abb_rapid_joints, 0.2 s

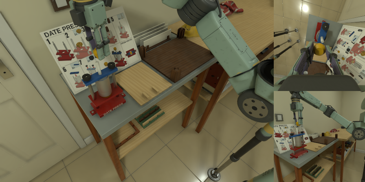R joints 16 124 -79 65 -61 112 148, 717 214 285, -1 0 -100, 100 1 -1, 35. Torso joints 607. Base. Camera 331 482 575, 44 -51 -74, -78 -62 -4
MoveAbsJ [15.9,123.8,-79.3,65.2,-61.2,112.1,147.6], vmax, fine, tool0;
g_MoveTo 35.3;
Set_torso [607.4];
Set_base [0.0,0.0,0.0];

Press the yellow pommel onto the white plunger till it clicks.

MoveAbsJ [13.6,123.1,-80.8,63.1,-62.7,111.4,146.4], vmax, fine, tool0;
g_MoveTo 0.0;
Set_base [0.0,-0.1,0.0];
